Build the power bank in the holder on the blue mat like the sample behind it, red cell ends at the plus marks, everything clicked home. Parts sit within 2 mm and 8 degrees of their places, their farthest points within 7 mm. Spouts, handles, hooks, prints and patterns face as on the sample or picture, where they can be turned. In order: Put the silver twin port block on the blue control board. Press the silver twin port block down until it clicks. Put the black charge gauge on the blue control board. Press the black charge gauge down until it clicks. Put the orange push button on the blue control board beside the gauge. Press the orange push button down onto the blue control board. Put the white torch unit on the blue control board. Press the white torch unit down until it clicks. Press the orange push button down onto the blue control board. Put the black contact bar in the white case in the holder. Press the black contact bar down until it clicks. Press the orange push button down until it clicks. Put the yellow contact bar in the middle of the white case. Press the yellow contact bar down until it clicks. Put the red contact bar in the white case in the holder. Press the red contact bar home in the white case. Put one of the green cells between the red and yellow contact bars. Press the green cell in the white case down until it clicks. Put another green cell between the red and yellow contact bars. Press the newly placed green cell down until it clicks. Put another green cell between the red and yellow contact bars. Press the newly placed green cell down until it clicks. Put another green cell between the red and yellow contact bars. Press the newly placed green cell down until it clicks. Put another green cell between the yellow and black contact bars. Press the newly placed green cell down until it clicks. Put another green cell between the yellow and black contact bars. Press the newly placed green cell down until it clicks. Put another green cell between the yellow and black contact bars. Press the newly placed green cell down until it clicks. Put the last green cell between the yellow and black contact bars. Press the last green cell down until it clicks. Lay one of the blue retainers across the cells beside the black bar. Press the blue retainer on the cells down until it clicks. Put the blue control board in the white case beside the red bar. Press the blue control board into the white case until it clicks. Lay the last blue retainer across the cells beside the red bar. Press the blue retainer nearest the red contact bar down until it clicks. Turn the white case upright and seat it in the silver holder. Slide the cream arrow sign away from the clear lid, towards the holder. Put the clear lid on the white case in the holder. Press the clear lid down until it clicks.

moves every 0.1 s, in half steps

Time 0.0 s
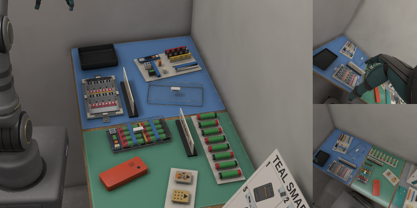C542 R421684564500600500600500504081t513490603i518589604m503590605e400657484

R501498498
R502498485
R504500463
R505498434
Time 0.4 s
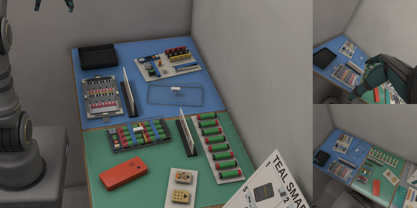C542 R421684560500600500600500504081t513490603i518589604m503590605e400657482

R507498410
R506498396
R505498392
R506498402
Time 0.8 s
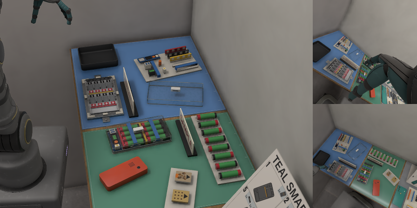C542 R422684542500600500600500504081t513490603i518589604m503590605e399656464

R505500419
R505500446
R502500472
hold
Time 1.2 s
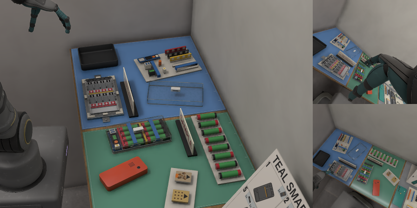C542 R422684533500600500600500504081t513490603i518589604m503590605e399658454

hold
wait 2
R504498499
R505498496
hold
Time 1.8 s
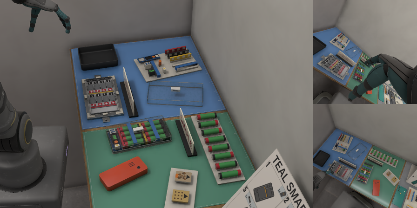C542 R422684533500600500600500504081t513490603i518589604m503590605e399658454

R503498497
hold
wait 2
B500504501
B499513505
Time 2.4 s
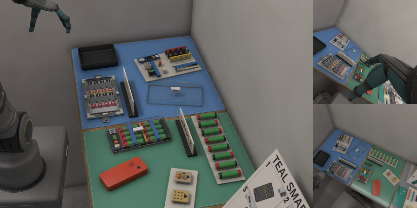C542 R422683533500600500600500504081t513490603i518589604m503590605e399658454

B499527510
B498540515
B497551519
B497558522
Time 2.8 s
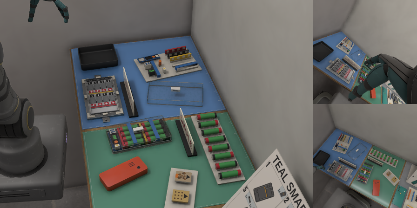C542 R418683549500600500600500508081t513490603i518589604m503590605e398658469

B497563523
B496565524
B496563523
B497558521
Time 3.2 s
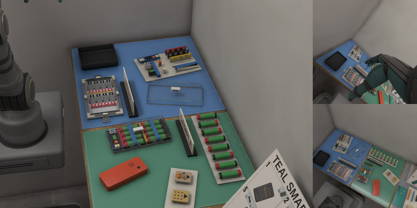C542 R410684579500600500599500515081t513490603i518589604m503590605e395658497

B497550518
B498540515
B499528511
B500514505
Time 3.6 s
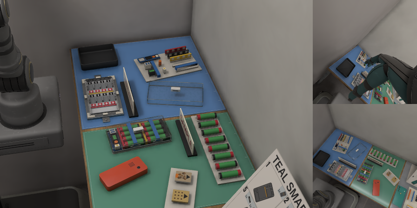C542 R403683597500600500598500519081t513490603i518589604m503590605e392658514

hold
hold
hold
hold
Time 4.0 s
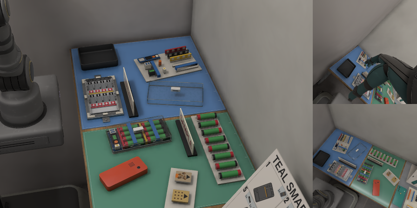C542 R403683597500600500598500520081t513490603i518589604m503590605e392658515

hold
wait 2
Rm500498500
Ri498500500m500483498
Ri496500500m500460486
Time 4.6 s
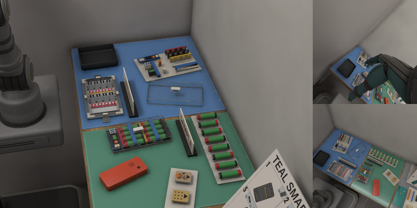C542 R403683598500600500598500520081t513490603i517589604m503578604e392658516

Ri496500500m501453466
Ri497500500m502468462
Rm501487473
hold
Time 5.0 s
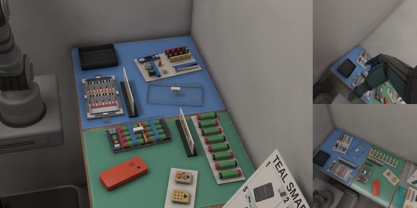C542 R403683598500600500598500520061t513490603i513589604m505537565e392658516

hold
R524508512500490500500t500501500i500499500
R547516524500478500500t500506501i500494501m500500499
R577526535500462500500t500511501i500489501
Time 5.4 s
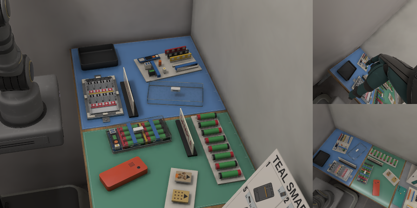C542 R408685601500600500596500528054t513493604i513584605m505536563e392658515

R593534539500452500500t500515501i500486501
R606540535500442500500t500513500i500487500
R611544523502438499500t500512500i500488500e527508477
R611548502502434499500t500513500i500488500e536514466
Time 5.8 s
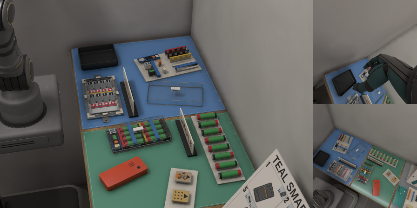C542 R427693606500600499580500560030t513510605i513567605m505536562e394658513

R608550484502430501500t500509500
R607550472502428499500t500504500i500497500m500500499
R605550467502430499500t500499500i500499500m501500500
R604550465502430499500t500503500i500497500e582532473
